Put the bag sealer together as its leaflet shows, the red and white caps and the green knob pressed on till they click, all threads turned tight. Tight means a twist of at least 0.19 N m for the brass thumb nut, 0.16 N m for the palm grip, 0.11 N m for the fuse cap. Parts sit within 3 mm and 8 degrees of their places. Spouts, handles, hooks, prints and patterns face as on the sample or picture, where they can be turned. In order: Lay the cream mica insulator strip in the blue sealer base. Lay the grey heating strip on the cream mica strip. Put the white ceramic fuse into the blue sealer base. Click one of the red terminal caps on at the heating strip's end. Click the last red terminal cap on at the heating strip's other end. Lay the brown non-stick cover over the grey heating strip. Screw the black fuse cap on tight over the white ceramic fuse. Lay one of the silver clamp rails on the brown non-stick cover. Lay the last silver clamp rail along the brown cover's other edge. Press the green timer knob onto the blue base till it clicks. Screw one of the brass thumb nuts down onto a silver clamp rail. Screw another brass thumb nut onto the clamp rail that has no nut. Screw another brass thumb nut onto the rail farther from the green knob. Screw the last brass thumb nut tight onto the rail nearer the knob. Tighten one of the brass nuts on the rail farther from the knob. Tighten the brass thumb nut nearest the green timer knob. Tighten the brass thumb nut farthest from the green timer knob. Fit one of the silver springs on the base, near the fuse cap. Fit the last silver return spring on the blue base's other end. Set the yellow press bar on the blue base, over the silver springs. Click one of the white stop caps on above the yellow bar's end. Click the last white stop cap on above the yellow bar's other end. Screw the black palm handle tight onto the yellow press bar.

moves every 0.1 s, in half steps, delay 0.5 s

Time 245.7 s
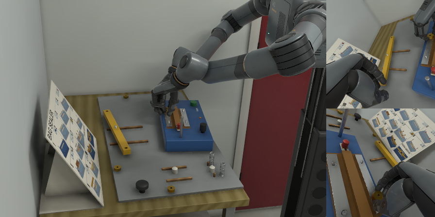C526 R511688642501600500421501439016t516531623i525565625m506562624r486542557e588619722 L507659574500600500583500444012t516467624i525439625m506439624r487460567e582580494

R499498497504610502500
R500498496504580502500
R497498497502538501500
R499498497500512500500
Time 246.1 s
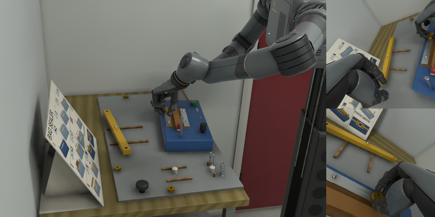C526 R511688642501600499401501517016t516531623i525565625m506562624r486542557e597639704 L507659573500600500583500444012t516467624i525439625m506439624r487460567e582580494

hold
hold
hold
R496494498502496501500t503510498m500497499
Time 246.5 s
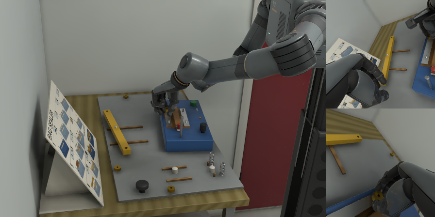C526 R511688641500600499439501579016t517531623i525565625m506562624r486542557e595646681 L507659573500600500583500444012t516467624i525439625m506439624r487460567e582580494

R496492498502484501500t501504499i500497499m500499499
R496492498499448502500t500499500i500501500m500501500e506490560
R496494498499410502500e514476601
R500498500500392500500t500499500i500502500m500502500
